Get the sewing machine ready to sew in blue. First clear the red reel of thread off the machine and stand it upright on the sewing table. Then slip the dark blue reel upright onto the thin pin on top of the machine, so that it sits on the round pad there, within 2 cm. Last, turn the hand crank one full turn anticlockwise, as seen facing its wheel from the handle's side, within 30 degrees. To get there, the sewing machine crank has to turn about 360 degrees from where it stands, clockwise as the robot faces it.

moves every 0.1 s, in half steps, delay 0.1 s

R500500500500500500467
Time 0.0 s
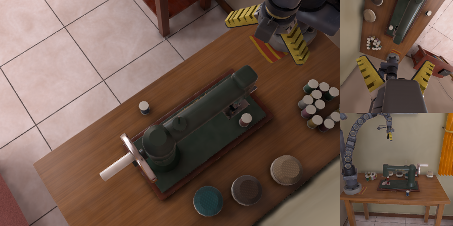C572 R534623322500600501417500556088e561575360

R503504500500502500500
R506512500499506502500
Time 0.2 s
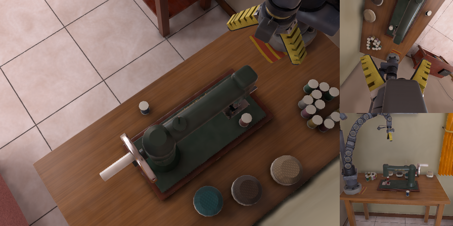C572 R534623322500600501417500556072e561575360

R511526496499514504500
R519542493498520506500
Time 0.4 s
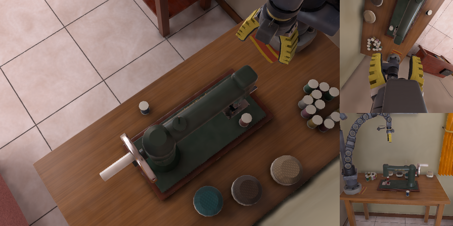C572 R535625322499600500419499558057e561575361

R526558491498526506500
R530568489496532507500
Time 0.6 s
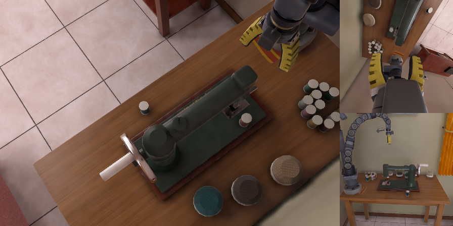C572 R537630321497600500424498565057e564576361

R533572489497536510500
R533576489498536509500
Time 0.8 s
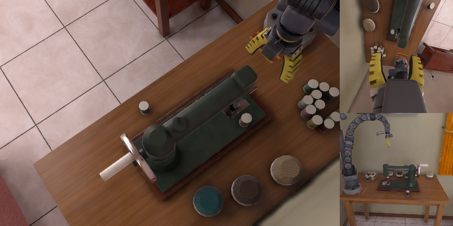C572 R540638320494600499433496574057e568577360

R533576489498536509500
R535576490497536510500
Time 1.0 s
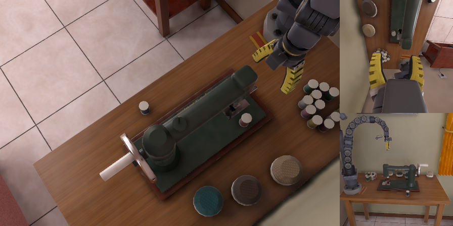C572 R544646318490600500444494582057e573580358

R535574490495536509500
R535576490496536507500
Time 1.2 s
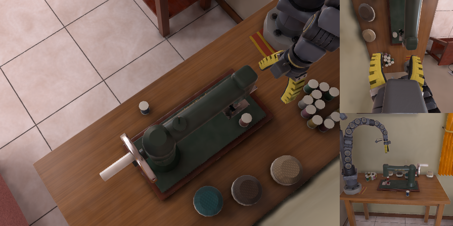C572 R547655317486599500456493589057e578583355

R529576490495536509500
R524578494498536509500
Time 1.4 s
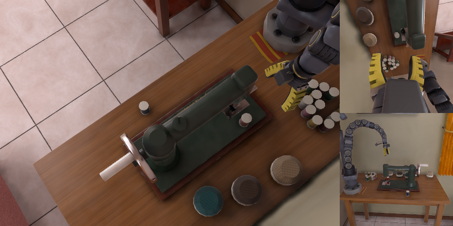C572 R551663316483599501469493595057e582587351

R515578494498536509500
R508582496497538510500
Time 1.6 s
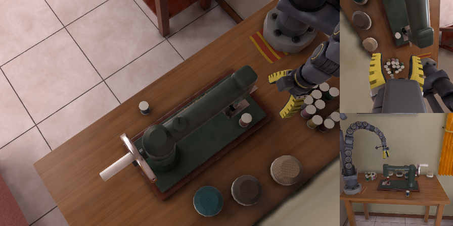C572 R553671316479598503482493598057e587592347

R504582501497536510500
R503582500495536509500
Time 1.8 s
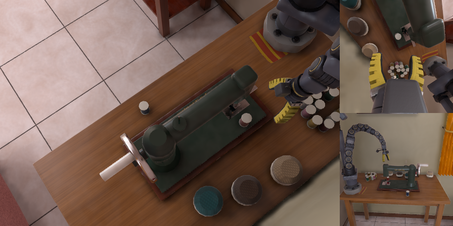C572 R553680316476597505496494600057e589599343

R502584501496536507500
R499582502496534507500
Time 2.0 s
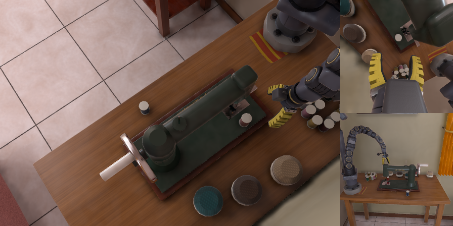C572 R554689316473596507510496599057e591605339

R495580503499532507500
R491576505498530509500
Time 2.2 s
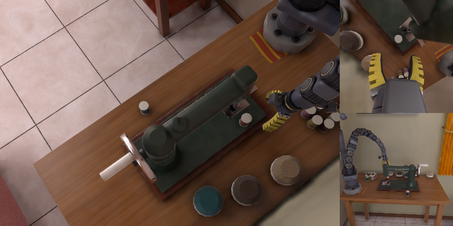C572 R553698316472595510522497597057e592612334

R488568505498524506500
R486558507497518503500
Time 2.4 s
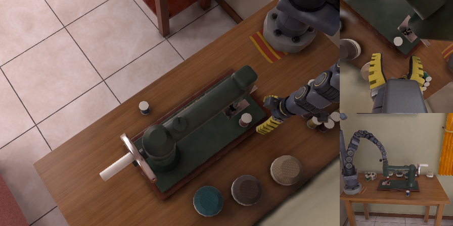C572 R552706317469594512533498594057e592619331

R488542505497512503500
R491528505499508502500
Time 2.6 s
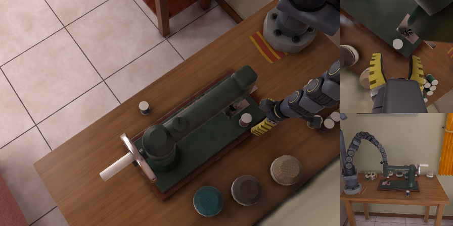C572 R550711317469594513538500592057e591624328

R496514502
hold
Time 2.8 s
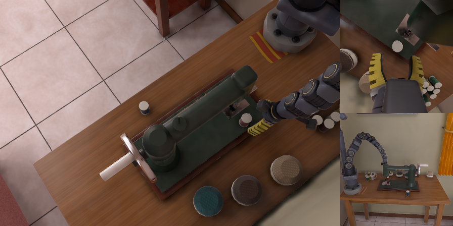C572 R550714318469594514541500591057e590627327

hold
R499500502
R496504502
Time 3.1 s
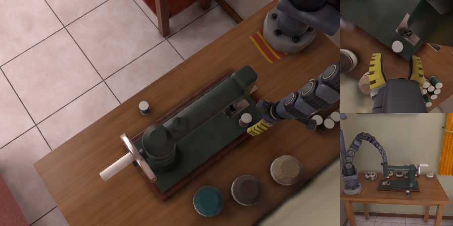C572 R550714317469594513541500591057e590627327

R493512502
R488524505
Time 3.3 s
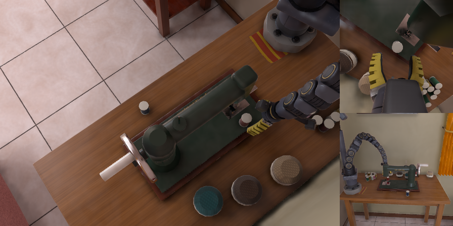C572 R549714318469594513540500591057e589628327

R481532510500502500500
R481536510
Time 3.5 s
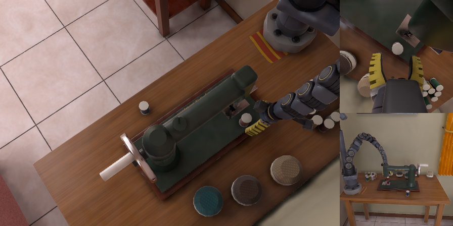C572 R548717318469594513540500592057e588629326

R484536510
R486532507
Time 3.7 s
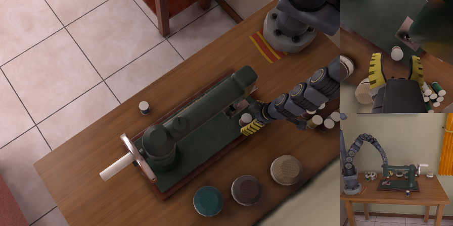C572 R546720319469594514541500591057e585632325

R489526504
R493518502
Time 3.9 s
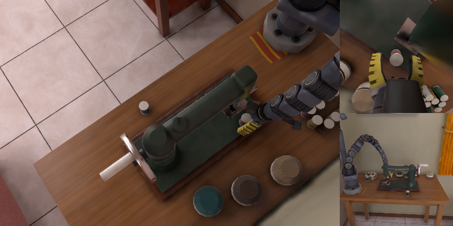C572 R544724320469594514541500591057e583635324

R496512502
R499506502
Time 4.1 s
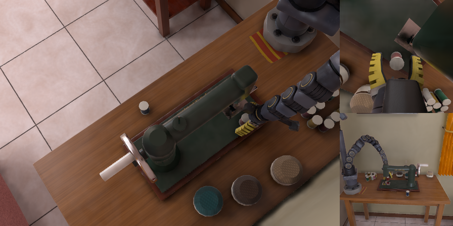C572 R544726320469594514541500591057e582637323

hold
R500500500500500500460
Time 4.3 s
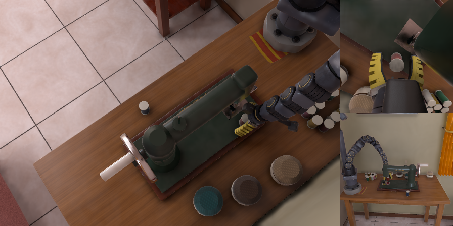C572 R543727321469594514541500591057e581637323

hold
hold
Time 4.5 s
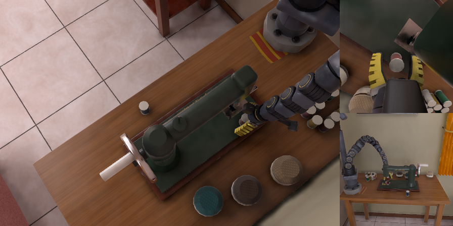C572 R543727321469594514541500591051e581637323

hold
hold
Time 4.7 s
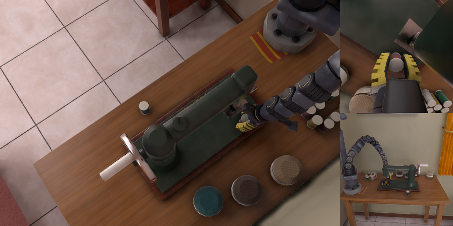C572 R543727321469594514541500591026e582637323

hold
R504490498500500500492
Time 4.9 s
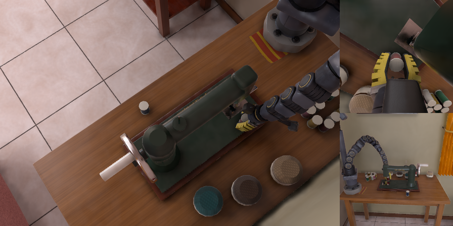C572 R543727321469594514541500591026e582637323

R508478496
R515456494500500500504
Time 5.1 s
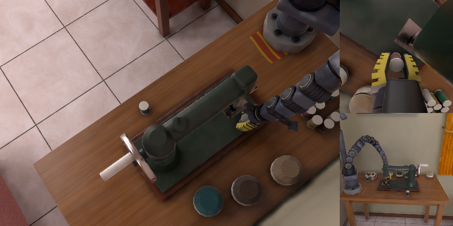C572 R544726321469594514541500591026e582636323

R519440490
R513428482500496500500
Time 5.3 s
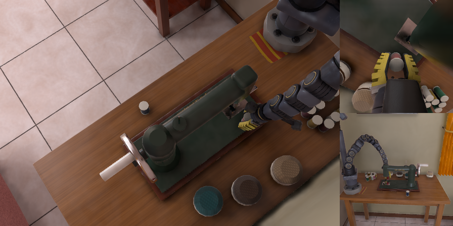C572 R545722320469594514541500591026e584633324

R503424474502490501500
R481424461502480501500
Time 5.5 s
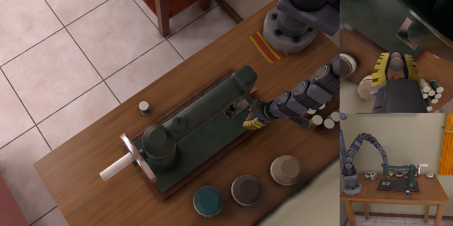C572 R547714318469594513540500592026e587627327

R463424451500472500500
R454424446499468502500
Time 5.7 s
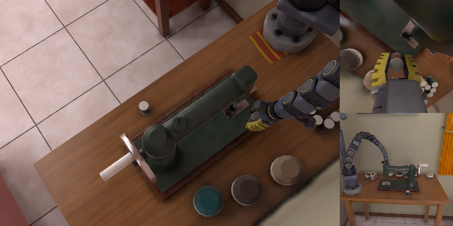C572 R545706314468594512534500594026e587622328

R452422452499466502500
R459416468499464502500
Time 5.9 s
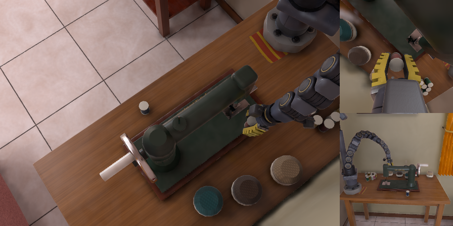C572 R541698309467594508523500597026e583617329

R468412491500464500500
R474410509500462500500
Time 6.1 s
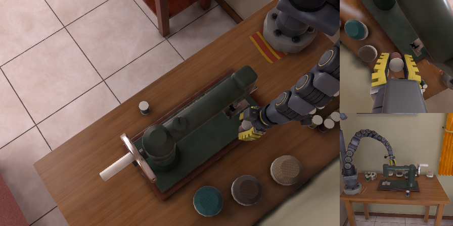C572 R536689305466594503510500600026e580612331

R475412523499462502500
R472428537500462503500
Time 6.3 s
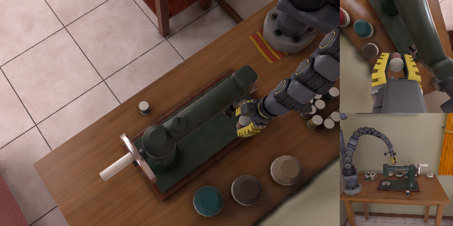C572 R533680306466594498496500600026e578604336

R466452547502462501500
R458474556502462501500
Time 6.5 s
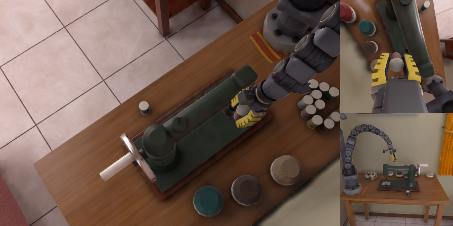C572 R530671309466594493482501598026e576597342

R453492562502462501500
R449500567500462500500
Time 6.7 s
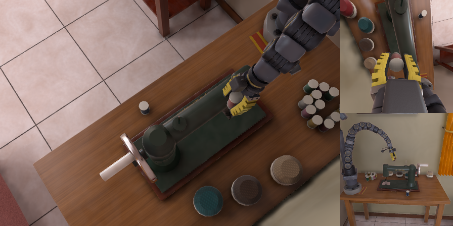C572 R526668315468594489468500595026e571593348

R448500568500464500500
R449500570502464501500
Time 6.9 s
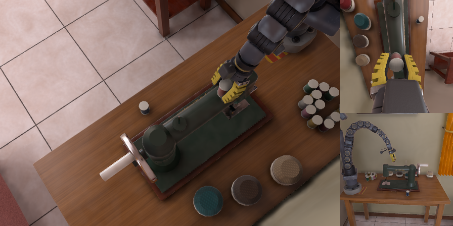C572 R521668322470594484454500589026e564590356

R451500568502462501500
R449500567500462500500
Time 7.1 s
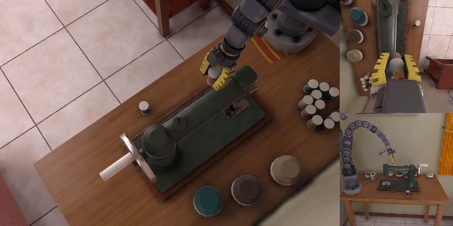C572 R516668330472594480443500582026e557589364

R449502567500462500500
R454512561502462501500
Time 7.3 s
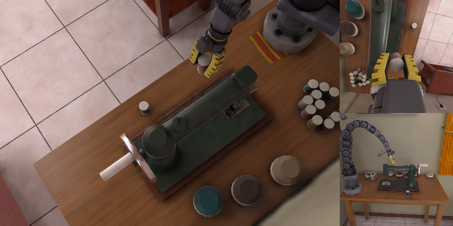C572 R511668337476594476432501573026e550589374

R460526550502462501500
R470548535502462501500
